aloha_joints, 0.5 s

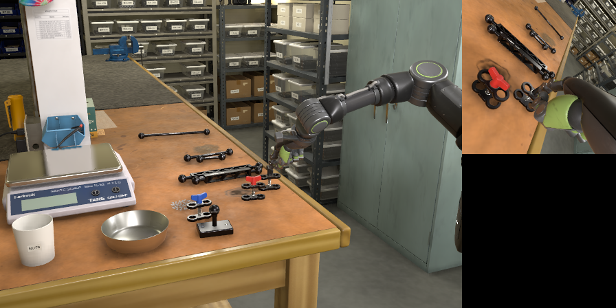R joints 129 45 49 102 -104 -78 99, 549 -198 70, 2 0 -100, 69 -72 1, 0, tips 33 71 88, 31 104 107, 6 47 62, -12 44 57, -26 42 54. Torso joints 790. Camera 160 963 535, 41 -86 -32, -90 -43 -1
[2.260, 0.789, 0.862, 1.779, -1.815, -1.364, 1.730, 0.00, 0.033, 0.071, 0.088, 0.031, 0.104, 0.107, 0.006, 0.047, 0.062, -0.012, 0.044, 0.057, -0.026, 0.042, 0.054, 0.790]

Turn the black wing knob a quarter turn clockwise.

[2.310, 0.795, 0.877, 1.749, -1.750, -1.404, 1.658, 0.00, 0.033, 0.071, 0.088, 0.029, 0.100, 0.108, 0.006, 0.047, 0.062, -0.012, 0.044, 0.058, -0.026, 0.043, 0.054, 0.790]
